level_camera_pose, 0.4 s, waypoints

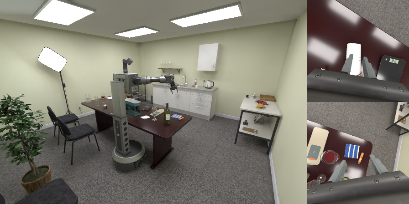R 340 443 1948, 33 89 30, 94 -29 -18, 70. L -365 687 2570, 9 96 25, 93 1 -36, 29. Base. Camera 1634, 0 29 96, 100 1 0
R585611737533589530594471482070 L409672892509596525593501464029 B500500500

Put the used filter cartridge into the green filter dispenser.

R585611737533589531594471483069 L402681871508595530596500474096 B501500500
